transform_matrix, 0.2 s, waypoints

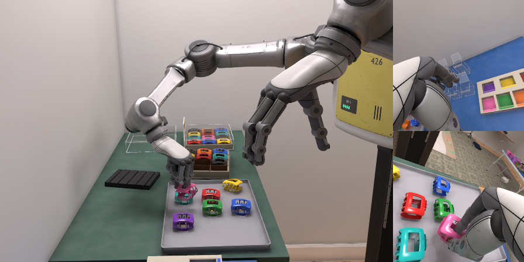R 583 -188 88, 1 0 -100, -63 77 -1, 0, tips 17 39 134, 17 62 135, 7 48 68, -11 46 61. L 567 319 365, 0 0 -100, -100 0 0, 104, tips 9 10 133, 25 -112 135, 7 -113 135, -11 -113 131. Base. Camera 887 803 566, -32 -90 -29, -94 35 -2
right matrix: -0.775 -0.632 0.011 0.583 -0.632 0.775 -0.004 -0.188 -0.006 -0.010 -1.000 0.088; gripper: 0.000; thumb: 0.017 0.039 0.134; index: 0.017 0.062 0.135; middle: 0.007 0.048 0.068; ring: -0.011 0.046 0.061
left matrix: 0.000 -1.000 -0.002 0.567 -1.000 0.000 -0.001 0.319 0.001 0.002 -1.000 0.365; gripper: 0.104; thumb: 0.009 0.010 0.133; index: 0.025 -0.112 0.135; middle: 0.007 -0.113 0.135; ring: -0.011 -0.113 0.131
base: 0.000 0.000 0.000

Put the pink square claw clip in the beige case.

right matrix: -0.626 -0.780 0.001 0.566 -0.780 0.626 -0.002 -0.215 0.000 -0.002 -1.000 0.092; thumb: 0.018 0.049 0.131; index: 0.019 0.052 0.131; middle: 0.007 0.049 0.068; ring: -0.011 0.047 0.060
